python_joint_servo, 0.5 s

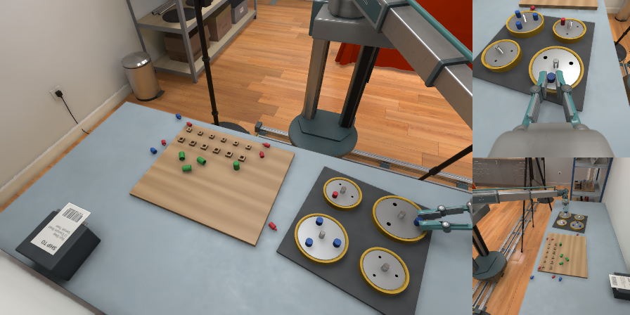R joints -32 84 273 275 -57 -106 -73, 934 334 48, 15 -86 -49, -99 -17 0, 15. Torso joints 628. Base. Camera 1369 97 633, -58 -32 -75, -41 91 -7
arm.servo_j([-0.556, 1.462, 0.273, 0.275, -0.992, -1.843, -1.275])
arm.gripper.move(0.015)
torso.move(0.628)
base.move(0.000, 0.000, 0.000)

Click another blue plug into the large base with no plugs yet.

arm.servo_j([-0.551, 1.448, 0.275, 0.277, -0.954, -1.825, -1.264])
arm.gripper.move(0.000)
